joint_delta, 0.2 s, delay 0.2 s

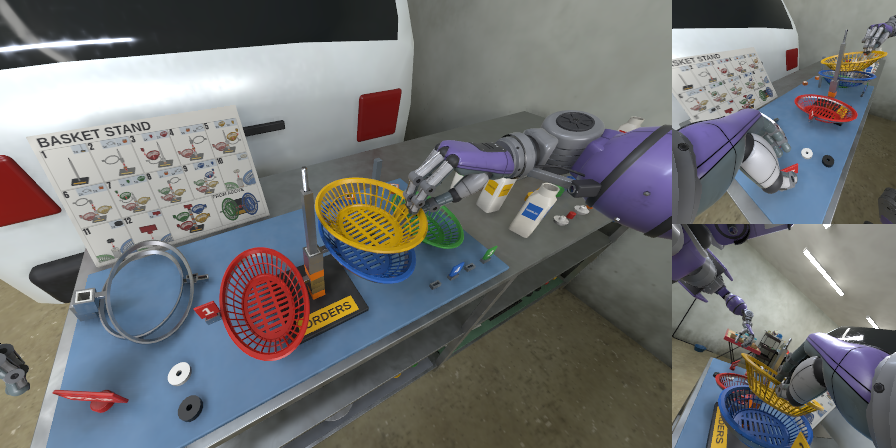R joints 84 72 -55 97 155 -67 -77, 449 -198 1026, -2 65 -76, 11 76 65, 0, tips 15 42 123, 23 55 125, 6 54 125, -10 43 58. L joints 103 116 -89 124 132 -47 -23, 308 333 946, -17 -47 -87, -94 34 0, 30, tips 15 -24 124, 23 -69 125, 6 -70 125, -10 -40 66. Torso joints 390. Base. Head -11 44. Camera 180 -16 1273, 71 -14 -69, -19 -98 0

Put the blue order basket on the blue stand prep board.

R482499510492531498474500t501517493i498489495m499491495r500500499 L500500500500500500500501t499500500i500499500m500501500r500500500 B500500500
